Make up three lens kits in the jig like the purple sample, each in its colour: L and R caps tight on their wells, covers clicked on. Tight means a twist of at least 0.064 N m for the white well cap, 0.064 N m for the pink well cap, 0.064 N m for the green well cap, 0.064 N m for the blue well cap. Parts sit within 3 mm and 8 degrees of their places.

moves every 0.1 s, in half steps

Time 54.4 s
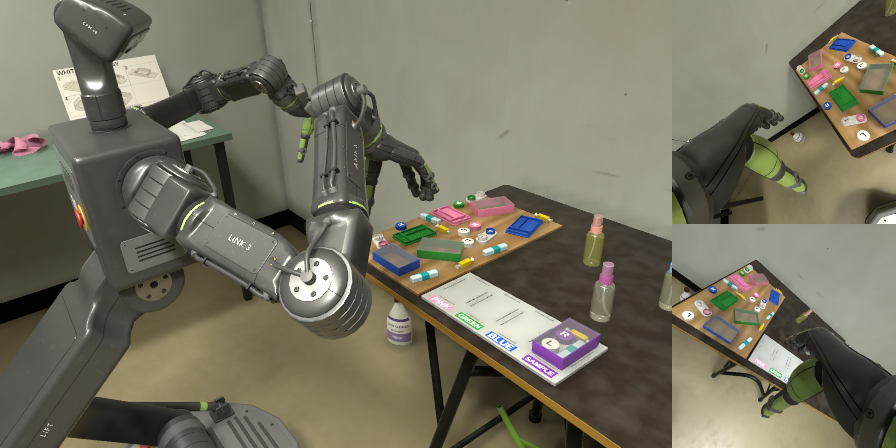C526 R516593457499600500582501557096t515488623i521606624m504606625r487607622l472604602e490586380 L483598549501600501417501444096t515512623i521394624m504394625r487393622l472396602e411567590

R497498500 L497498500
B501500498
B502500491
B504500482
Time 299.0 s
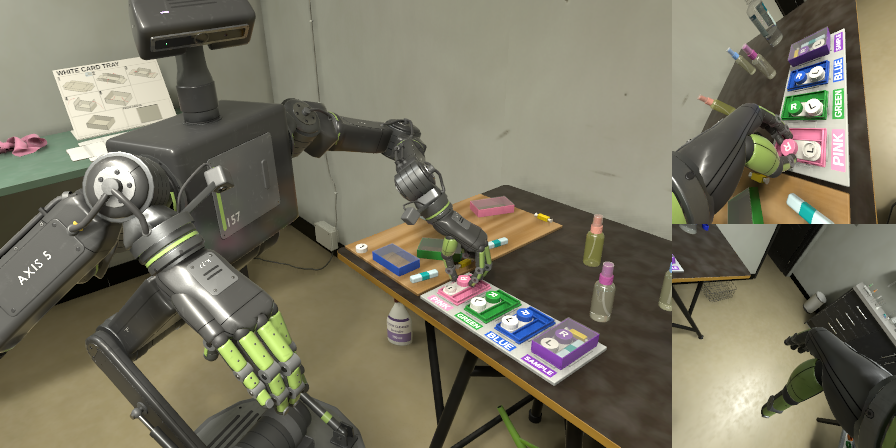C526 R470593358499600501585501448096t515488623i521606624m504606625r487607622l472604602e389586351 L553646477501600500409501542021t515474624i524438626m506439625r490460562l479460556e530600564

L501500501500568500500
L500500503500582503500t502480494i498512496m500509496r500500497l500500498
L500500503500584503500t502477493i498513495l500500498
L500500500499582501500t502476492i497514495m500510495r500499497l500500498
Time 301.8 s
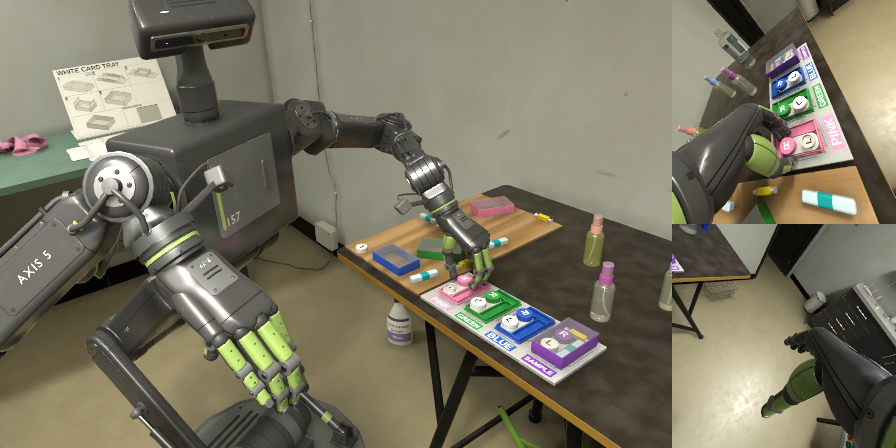C526 R470593358499600501585501448096t515488623i521606624m504606625r487607622l472604602e388586351 L553646478501600499423501564029t515476625i524431625m506432626r490460565l479461559e526597571

Lt500495500i500505500m500506500
L500498500501498499500t500495500i500505500m500506500
Lt500500499i500505500m500501499
L500500500i500503500
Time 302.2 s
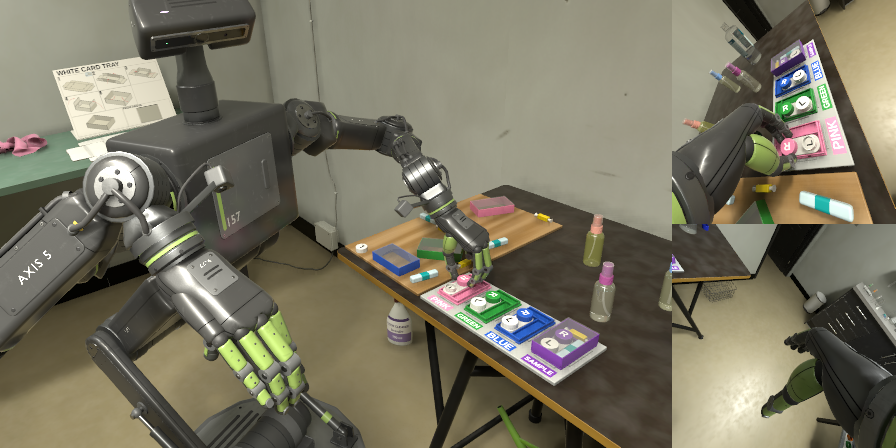C526 R470593358499600501585501448096t515488623i521606624m504606625r487607622l472604602e388586351 L553646478501600500422501562024t515475625i524436626m506435626r490460566l479461559e526599570

Lt501491498i499503499m500505498
Lt502481496i498506498m500509497r500500497l500500498
Lt502481496m500509497
Li499507498r500500497l501500497
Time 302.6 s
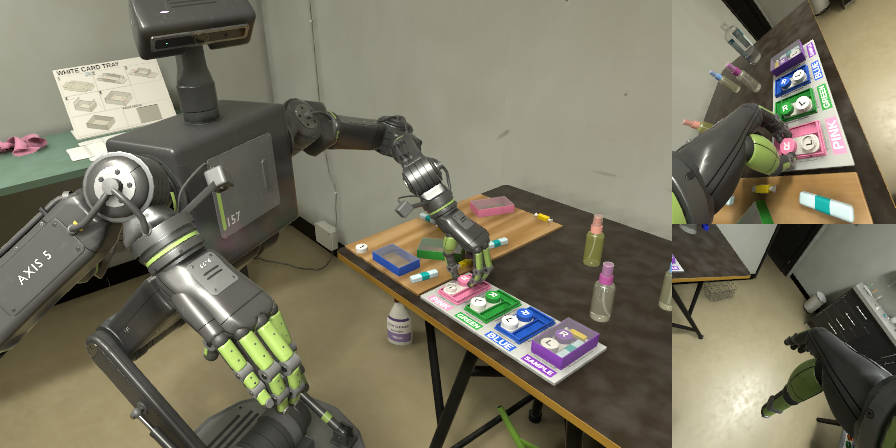C526 R470593358499600501585501448096t515488623i521606624m504606625r487607622l472604602e388586351 L553646478501600500422501562021t516472624i523436626m506436626r490460563l479461557e526599570

L500498500500512500500t501484495m500509496r500500497
L500500500500542500500r500500497l501499498
L499500501501566501500r500500497l500500498
L499500501499574501500t500482495i499508497m499509497r500500497l500500498
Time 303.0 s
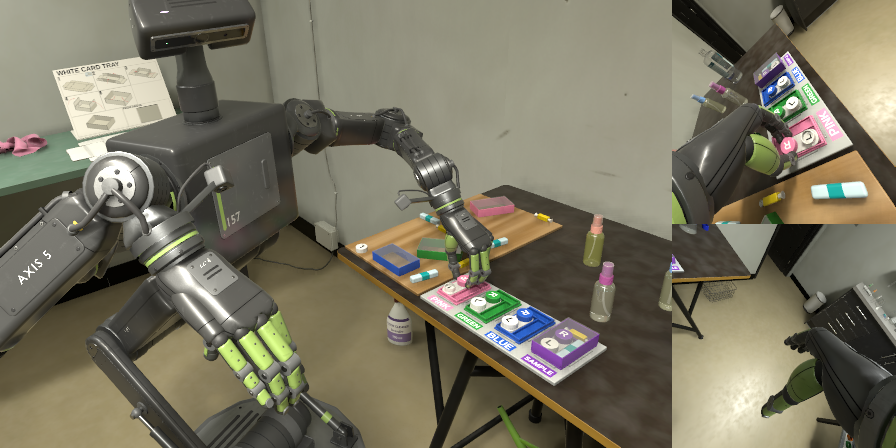C526 R470593358499600501585501448096t515488623i521606624m504606625r487607622l472604602e388586351 L553646478501600501447500585021t518472624i524435626m506437625r490460560l479460554e525595572

L499498499499562501500t498482495i498510497m499509497l500500498
L499498499497536500500t497480494i498511497m500510497r500499497l500499498
Lt495478493i498513496m500510496l500499498
L497498500500502500500t493478492m501509496
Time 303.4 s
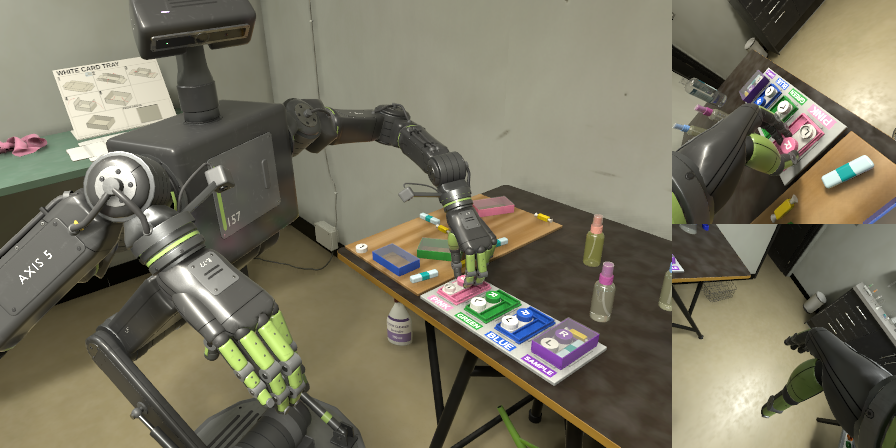C526 R470593358499600501585501448096t515488623i521606624m504606625r487607622l472604602e388586351 L554646478501600499467501594020t521471624i523435626m505439625r490459557l479459552e525593573

Lr499499499l500499499
Lt492478492
hold
Lt492478492i499512496r500498499
hold
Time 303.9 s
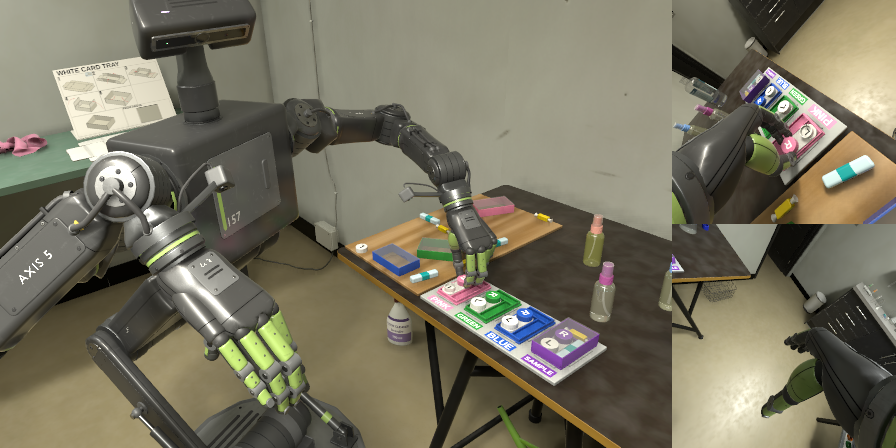C526 R470593358499600501585501448096t515488623i521606624m504606625r487607622l472604602e388586351 L554646478501600500467501594020t516472624i524435626m506438625r490458556l478459551e525593573

Lt498486496i499507498m500505498r500499500
Lt502498500i499501500m500501500r500501500
Lt503502500i499498500m500498500
Lt503504500i500496500m500495500r500501500
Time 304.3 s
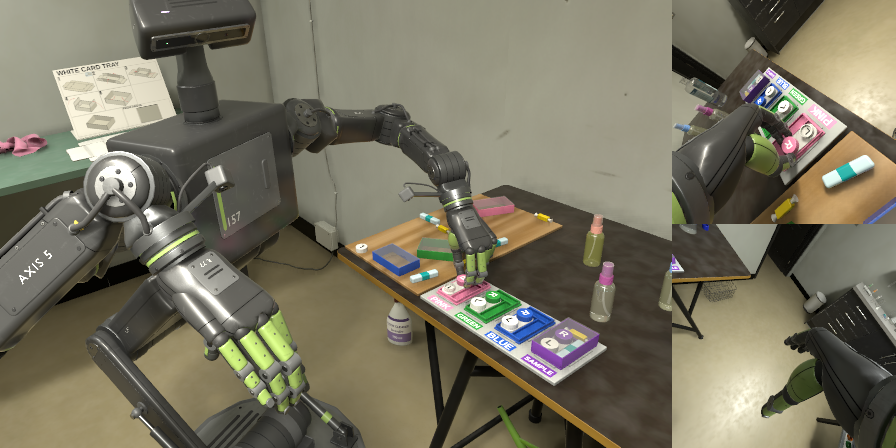C526 R470593358499600501585501448096t515488623i521606624m504606625r487607622l472604602e388586351 L554646478501600500467501594022t515473624i523434626m506439625r490458556l478459551e525593573

Lt502507500i500493500m500489501r500501502l500501501
Lt501506500m500489500l500501504
Lt499503500i500497500m500494500r500501506l500501503
Lt499500500r500501504l501501506
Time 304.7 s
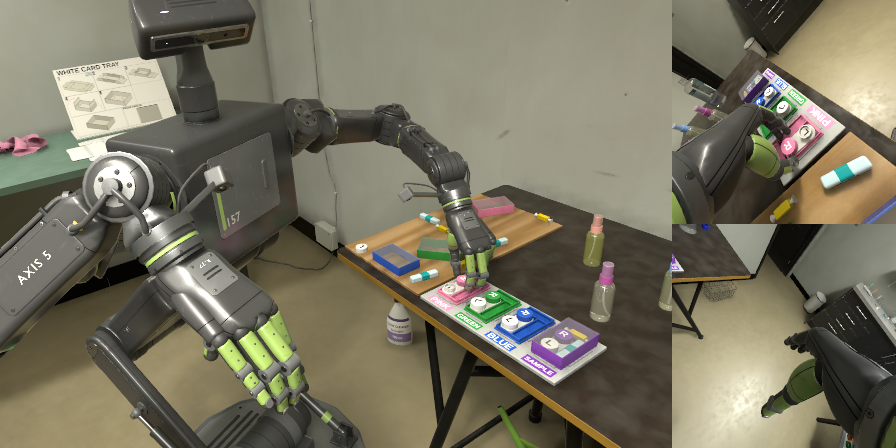C526 R470593358499600501585501448096t515488623i521606624m504606625r487607622l472604602e388586351 L553646477501600500467500594037t516479624i523427626m506427625r490459559l478460554e525593573

L500496500
L500490500r500500502l501501504
L500482500r500500502
L500474500r500500502
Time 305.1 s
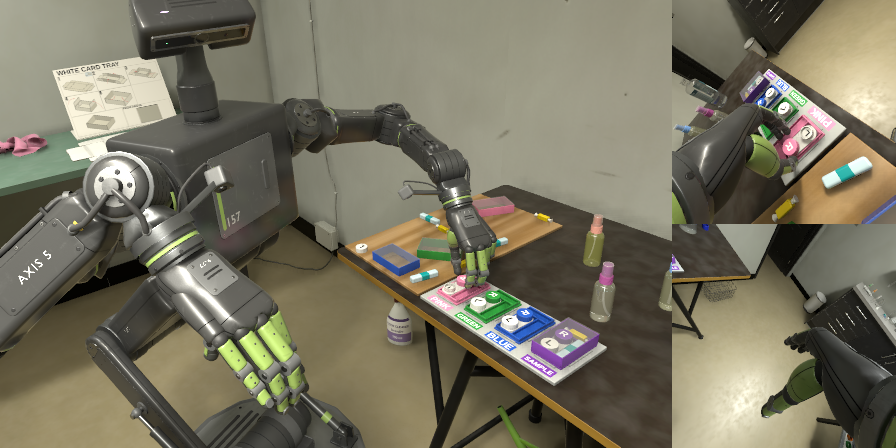C526 R470593358499600501585501448096t515488623i521606624m504606625r487607622l472604602e388586351 L553644477501600500467501594036t515479624i523428626m506427625r490460563l479461559e525592573

L497468503500502500500r500500502
L494464506500506500500r500500502
L486468514500516500500
L465476530500536500500
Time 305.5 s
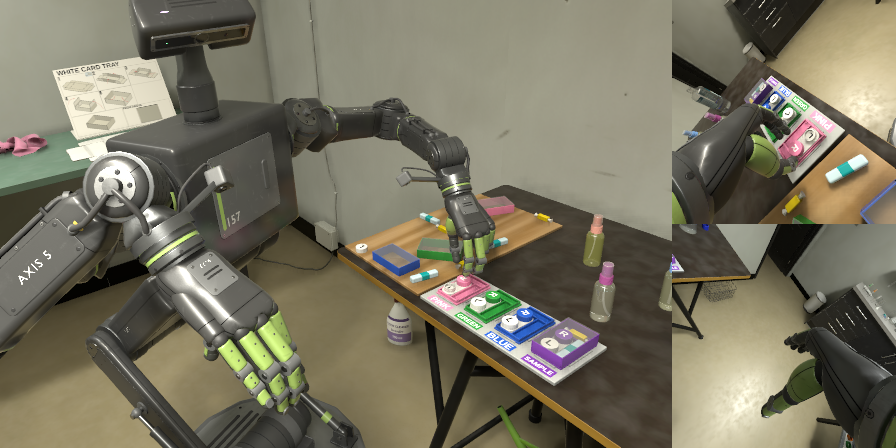C526 R470593358499600501585501448096t515488623i521606624m504606625r487607622l472604602e388586351 L552638479501600500472500596036t515479624i523428626m506427625r490460565l479461559e525589575

L444482548500556500500
L425490564500572500500
L415496574500584500500
L408498578499592501500
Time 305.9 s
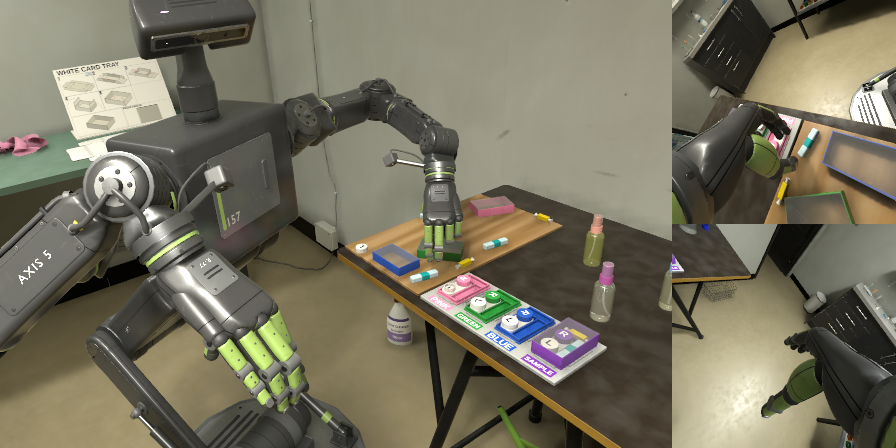C526 R470593358499600501585501448096t515488623i521606624m504606625r487607622l472604602e388586351 L537636491502600500522500598036t515479624i523428626m506427625r490460566l479461559e517577583

L406500581500594503500
L406500581501596501500
L407502580501594501500
L408508578501592501500
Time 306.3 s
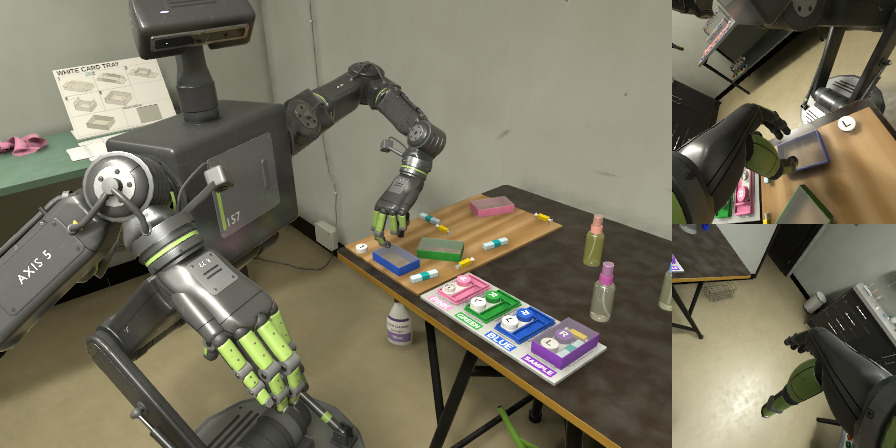C526 R470593358499600501585501448096t515488623i521606624m504606625r487607622l472604602e388586351 L517636508502600499579499561036t515479624i523428626m506427625r490460566l479461559e511567586

L417516573501584501500
L432520560503568503500
L451520544503550503500
L472518526501530501500
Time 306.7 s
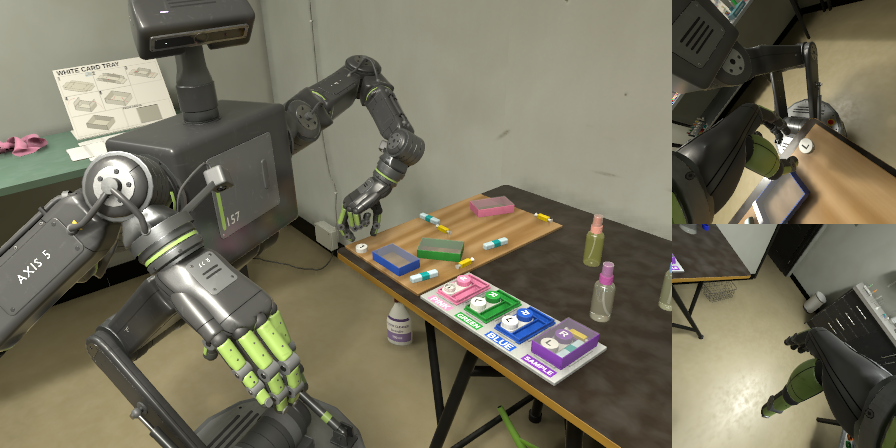C526 R470593358499600501585501448096t515488623i521606624m504606625r487607622l472604602e388586351 L502640521501600499599499515036t515479624i523428626m506427625r490460566l479461559e510564587

L487512513501514501500
L496506504
hold
hold
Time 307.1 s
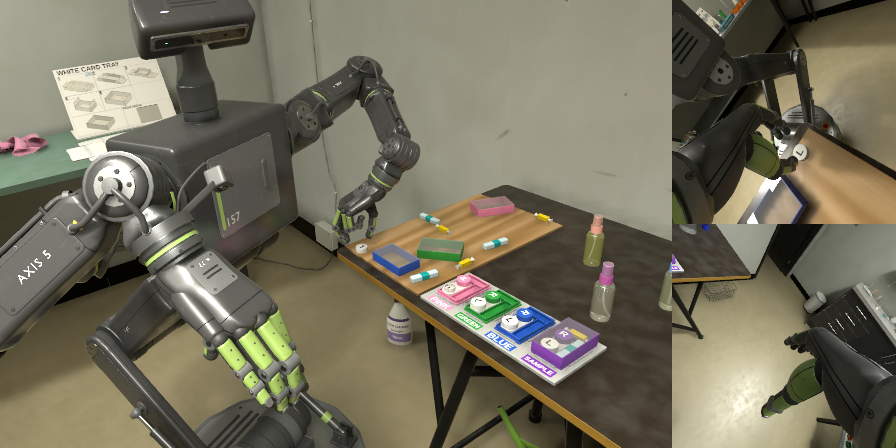C526 R470593358499600501585501448096t515488623i521606624m504606625r487607622l472604602e388586351 L501642522500600500600500509036t515479624i523428626m506427625r490460566l479461559e510565587

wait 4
L501500499
hold
hold
L506502500
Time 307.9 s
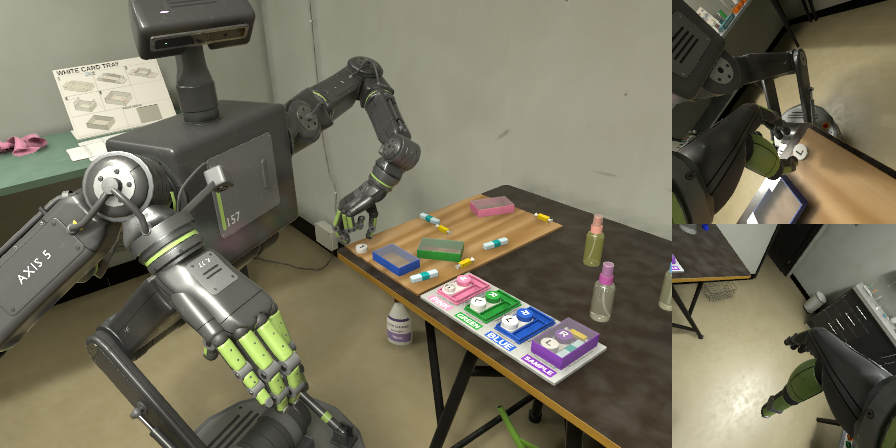C526 R470593358499600501585501448096t515488623i521606624m504606625r487607622l472604602e388586351 L501642522500600500600500509036t515479624i523428626m506427625r490460566l479461559e510565587

L507506501
L506510503
L503514500
L501522499
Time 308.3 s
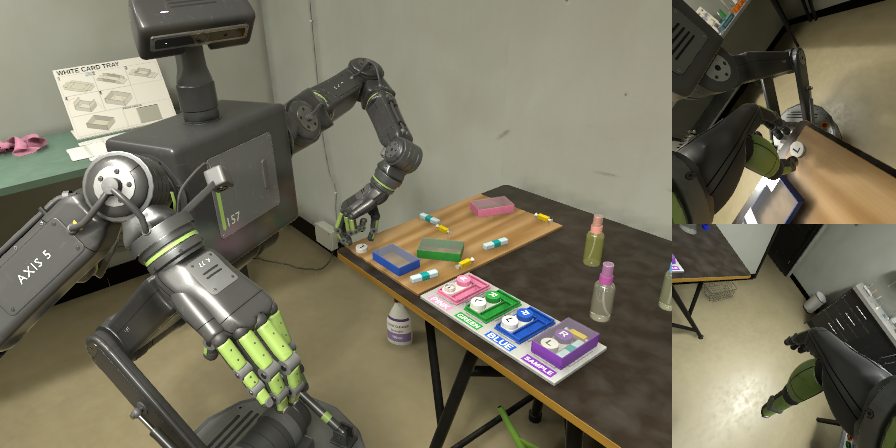C526 R470593359499600501585501448096t515488623i521606624m504606625r487607622l472604602e388586351 L502644523500600500600500509036t515479624i523428626m506427625r490460566l479461559e511567586

L500526500500500497500
L500524500
L500518500
L503510500
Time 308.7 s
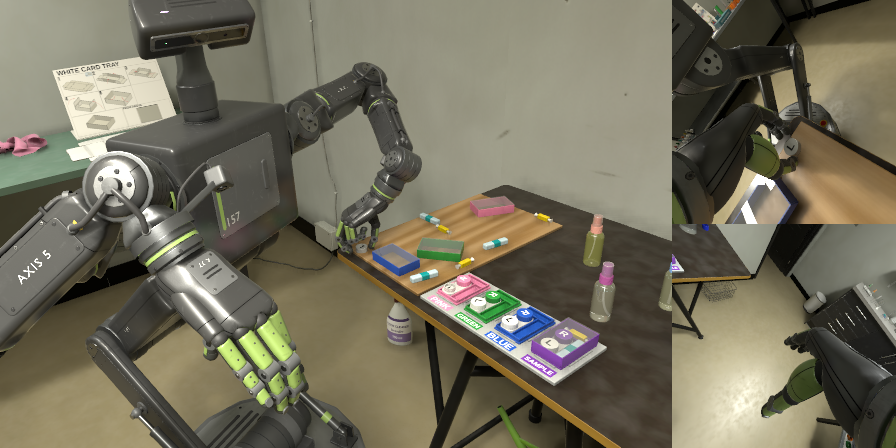C526 R470593358499600501585501448096t515488623i521606624m504606625r487607622l472604602e388586351 L502649522501600500600499509036t515479624i523428626m506427625r490460566l479461559e512569586

L500504500
L500504500
hold
Lt499500500
hold
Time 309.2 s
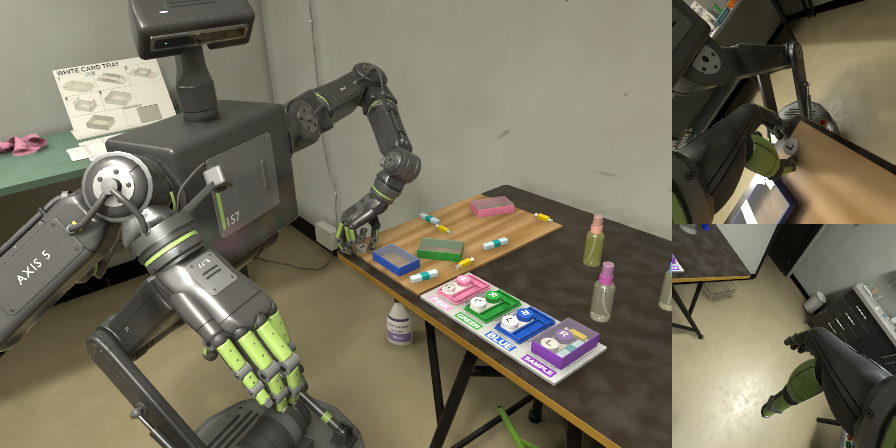C526 R470593358499600501585501448096t515488623i521606624m504606625r487607622l472604602e388586351 L502650522502600500600498509036t515479624i523428625m506427625r490460566l479461559e512569586

Li500501499
L500500500t500496500i500503500m500502500
Lt500491499i500505499m500504499r500500497l500500498
Lt500488498i500506499m500505499
L500500500t501487498i500506499m500505499r500500497l501500497
Lt501491498r500500497l501499497
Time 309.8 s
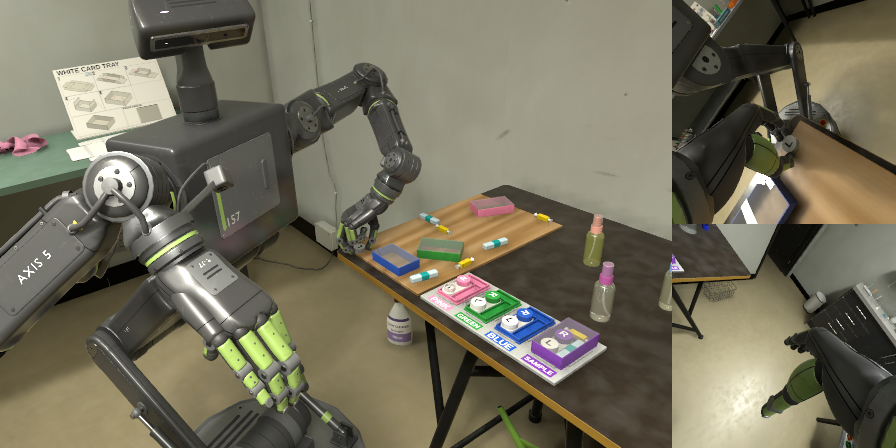C526 R470593358499600501585501448096t515488623i521606624m504606625r487607622l472604602e388586351 L502650522502600500600498509025t515472623i524432625m506432624r490460563l479461558e512569586

Lt501493499i499507499m500504500
Lt500495499r500500497l500500498
Lt500499500i499506499m500500501r500500497l500500498
Lt501500500i499505499r500499498
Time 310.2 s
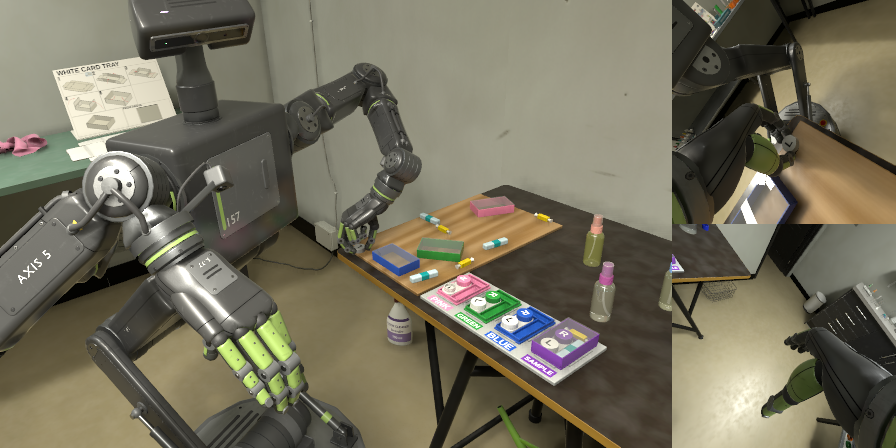C526 R470593358499600501585501448096t515488623i521606624m504606625r487607622l472604602e388586351 L502650522501600500600499509021t515470623i524432625m506436624r490460559l479460554e512569586

Lt500499500m500498500l500499499
Li500504499r499498500
L503494500t501497500i500505500m500501500
L503486500i500505499
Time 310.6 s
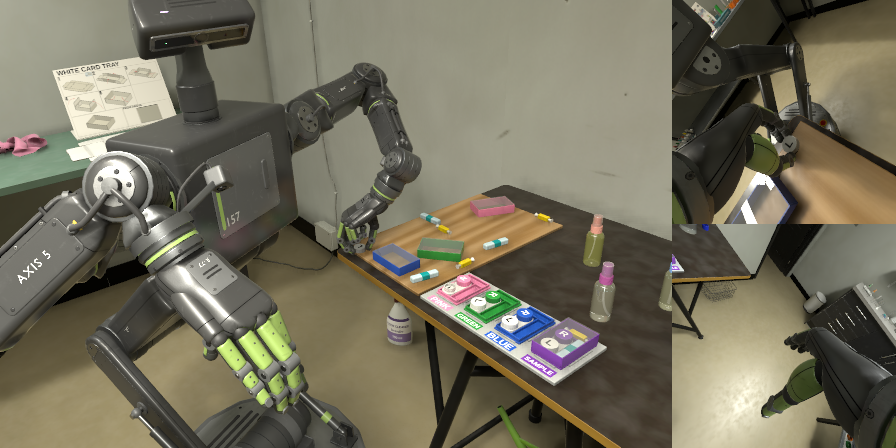C526 R470593358499600501585501448096t515488623i521606624m504606625r487607622l472604602e388586351 L502649522501600500600499509023t515472624i524433625m506434624r490459558l479460553e512569586

L500474500
L499464499t501494499i499505499m500501500
L501458496500496500500
L507456493500490500500
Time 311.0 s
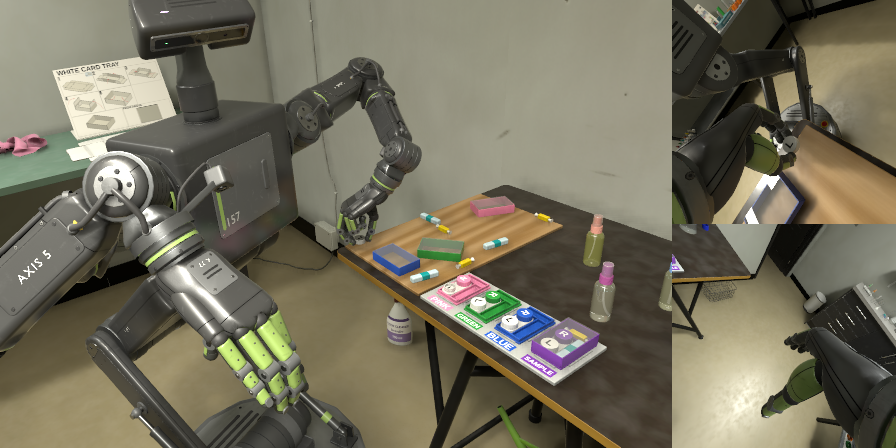C526 R470593359499600501585501448096t515488623i521606624m504606625r487607622l472604602e388586351 L502643522501600500600499509022t515472624i524434626m506436625r490458559l479459553e510565587

L517464480500472500500e486490506
L531474466500448500500
L546486447499422501500
L558496436500402500500t501494499m500501500
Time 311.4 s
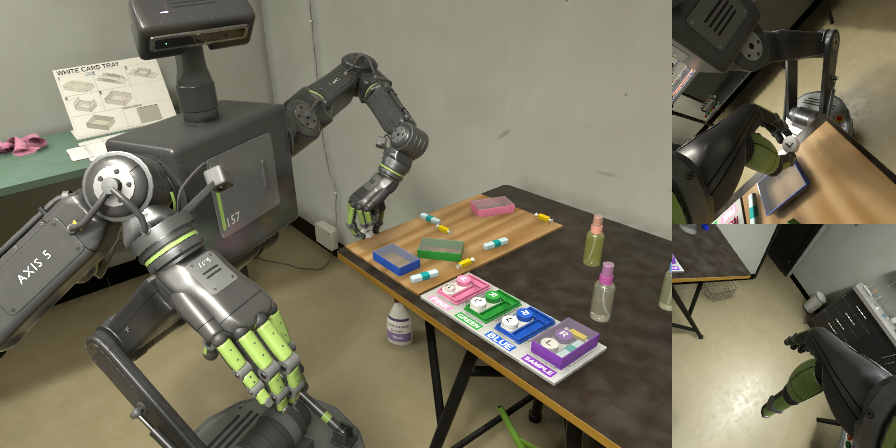C526 R470593359499600501585501448096t515488623i521606624m504606625r487607622l472604602e389586351 L508636515501600500589499545022t515471624i524433626m506436625r490458559l479459553e508563588

L563500430500394500500t501492498i499506498m500502499r500499499
L562500429499392499500t502491498i499507498r500499498l500499499
L555500436499404499500t502490497i499508498m500502499l500499498
L544500447499422499500t502489497i499509498m500502499
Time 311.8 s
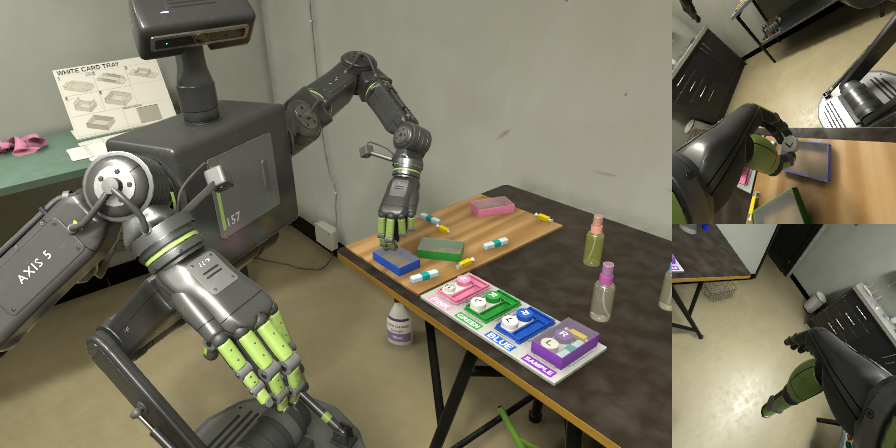C526 R470593358499600501585501448096t515488623i521606624m504606625r487607622l472604602e389586351 L521636501501600501534499594020t515471624i524433626m506437624r490457557l478459552e508562588

L537500457499434499500t502488497r500499499
L534500460499438499500t502489497
L532500459499440499500
L534500457499438499500m500502500
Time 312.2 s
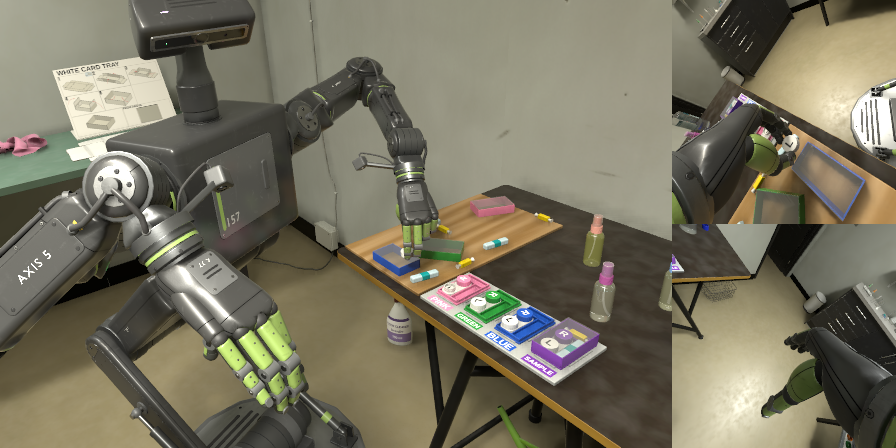C526 R470593358499600501585501448096t515488623i521606624m504606625r487607622l472604602e389586351 L528637492501600501488499599020t515470624i524433626m506437624r490457556l478458551e511567586

L537500457500436500500
L541502453500432500500
L548506446499418499500
L551510440499410499500
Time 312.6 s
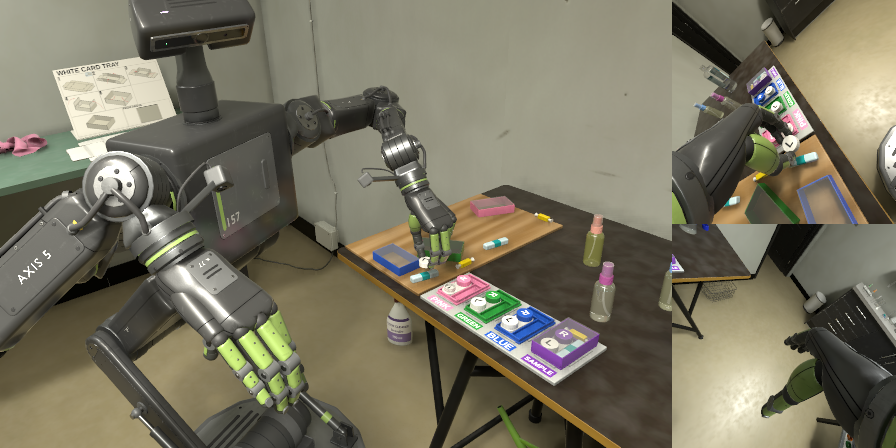C526 R470593359499600501585501448096t515488623i521606624m504606625r487607622l472604602e389586351 L537637482500600500441500580020t515470624i524433626m506438624r490457556l478458551e521587578

L545514446500418497500
L534518460501438499500e538592405
L520520477501462499500e520548441
L508518491501482499500
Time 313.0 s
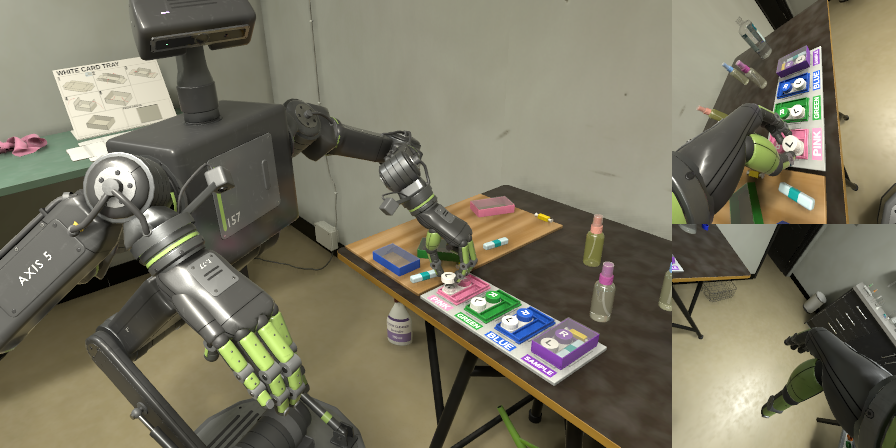C526 R470593358499600501585501448096t515488623i521606624m504606625r487607622l472604602e389586351 L545641473501600499411501545020t515470624i524433626m506438624r490457556l478458551e530608560

L501514499
L500510500500498500500
L500504500
hold
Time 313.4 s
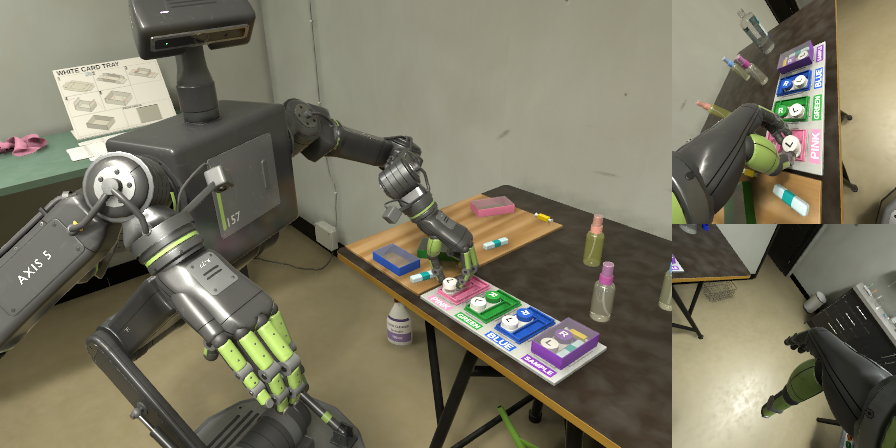C526 R470593358499600501585501448096t515488623i521606624m504606625r487607622l472604602e389586351 L545643472501600499409501542020t515470624i524433626m506438624r490457556l478458551e529609559

hold
hold
Lt503489497i498510497m500501500r500500499
hold
hold
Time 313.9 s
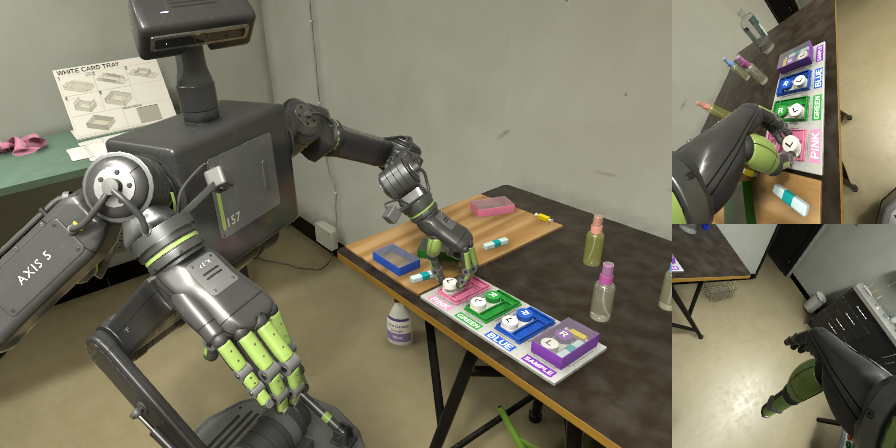C526 R470593358499600501585501448096t515488623i521606624m504606625r487607622l472604602e388586351 L545643473501600499409501542020t516470624i524433626m506437625r490457556l478458551e529609559

Lt502491498i499509498
Lt501493498i499508498m500499500
L500498503
hold
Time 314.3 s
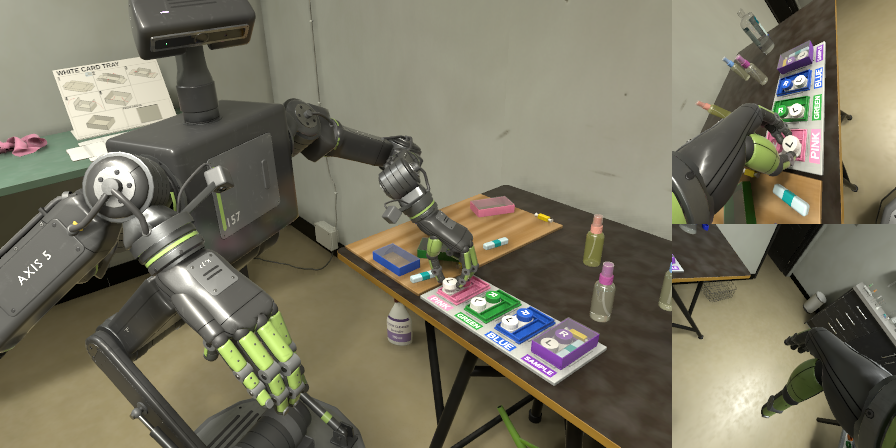C526 R470593358499600501585501448096t515488623i521606624m504606625r487607622l472604602e388586351 L545643473501600499409501542021t516471624i524433626m506437625r490457556l478458551e529609559

Lt502494499i499507499
Lt502496499i499506499r500501501l500500501
Lr500501502
Lt501495499l501501502
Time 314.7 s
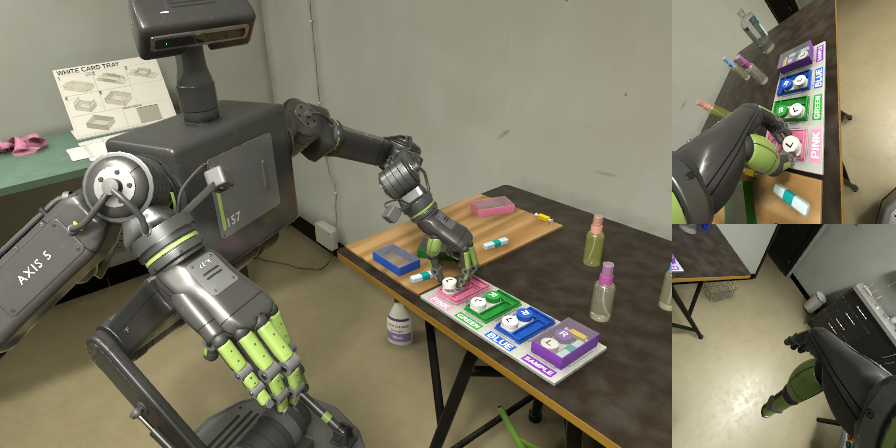C526 R470593358499600501585501448096t515488623i521606624m504606625r487607622l472604602e388586351 L545643473501600499409501542022t516472624i524433626m506436625r490458557l478459552e529609559

L499500501
L500504503501500501500
L501508501
L501512501
